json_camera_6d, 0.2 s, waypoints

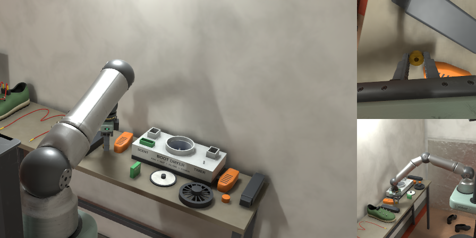R -282 104 1754, -9 88 46, -14 -47 87, 26. Base. Camera 975, 10 -88 -46
{"arm": {"position": [-0.282, 0.104, 1.754], "rotation": [-0.986, -0.019, -0.164, -0.135, -0.474, 0.870], "gripper": 0.026}, "base": [0.000, 0.000, 0.000]}

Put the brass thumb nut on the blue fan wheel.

{"arm": {"position": [-0.243, 0.085, 1.726], "rotation": [-0.987, -0.031, -0.160, -0.127, -0.471, 0.873], "gripper": 0.001}, "base": [0.000, 0.000, 0.000]}
